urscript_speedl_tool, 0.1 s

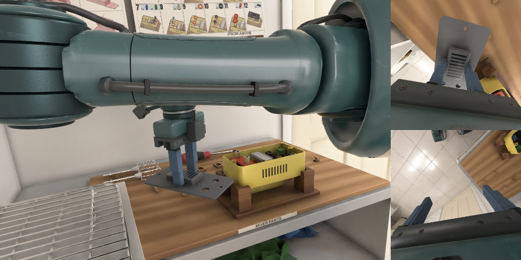R 485 -23 614, 0 100 0, -99 0 16, 110. L -39 219 504, 0 100 0, 54 0 84, 39. Base. Camera 1213, -2 25 97, 100 9 0

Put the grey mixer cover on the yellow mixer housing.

speedl(in_tool([0.000, 0.000, 0.000, 0.00, 0.00, 0.00]), a=5) # right
rq_move(0) # right
speedl(in_tool([-0.051, 0.123, -0.095, 0.02, -0.03, 1.67]), a=5) # left
rq_move(188) # left
set_base([0.000, 0.000, 0.00])
